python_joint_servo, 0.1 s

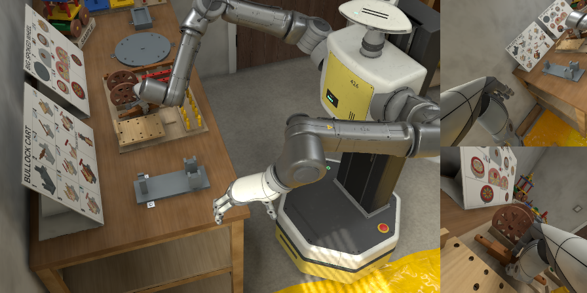R joints 107 53 -124 90 88 -91 144, 699 -409 33, -2 -16 -99, -5 -99 16, 6, tips 16 35 134, 17 66 135, 7 47 76, -11 44 68. L joints -52 146 70 78 128 -60 -4, 689 321 293, 0 0 -100, -86 52 0, 104, tips 9 10 133, 25 -112 135, 7 -113 135, -11 -113 131. Torso joints 541. Base. Camera 996 826 1174, -29 -60 -74, -88 47 -3
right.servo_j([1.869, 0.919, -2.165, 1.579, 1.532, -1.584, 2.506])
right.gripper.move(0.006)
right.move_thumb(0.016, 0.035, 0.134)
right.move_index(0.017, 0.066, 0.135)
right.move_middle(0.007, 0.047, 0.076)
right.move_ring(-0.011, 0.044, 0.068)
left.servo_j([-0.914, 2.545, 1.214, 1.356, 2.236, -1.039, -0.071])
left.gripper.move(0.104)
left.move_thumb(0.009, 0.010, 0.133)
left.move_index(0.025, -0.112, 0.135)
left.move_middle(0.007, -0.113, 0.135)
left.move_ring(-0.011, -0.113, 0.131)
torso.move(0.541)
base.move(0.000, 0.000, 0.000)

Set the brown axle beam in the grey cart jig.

right.servo_j([1.896, 0.933, -2.157, 1.595, 1.533, -1.600, 2.484])
right.gripper.move(0.000)
right.move_thumb(0.021, 0.073, 0.115)
right.move_index(0.024, 0.029, 0.115)
right.move_middle(0.007, 0.047, 0.073)
right.move_ring(-0.011, 0.044, 0.065)
left.servo_j([-0.913, 2.543, 1.214, 1.358, 2.236, -1.038, -0.071])
base.move(0.000, 0.000, 0.001)
